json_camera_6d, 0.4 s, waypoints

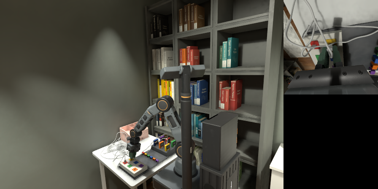R -73 471 1240, -16 97 16, 75 1 67, 15. Base. Camera 762, -6 -98 -18
{"arm": {"position": [-0.073, 0.471, 1.240], "rotation": [-0.648, -0.224, 0.728, 0.746, 0.009, 0.666], "gripper": 0.015}, "base": [0.000, 0.000, 0.000]}

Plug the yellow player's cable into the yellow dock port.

{"arm": {"position": [-0.072, 0.476, 1.240], "rotation": [-0.648, -0.224, 0.728, 0.746, 0.009, 0.666], "gripper": 0.005}, "base": [0.000, 0.000, 0.001]}
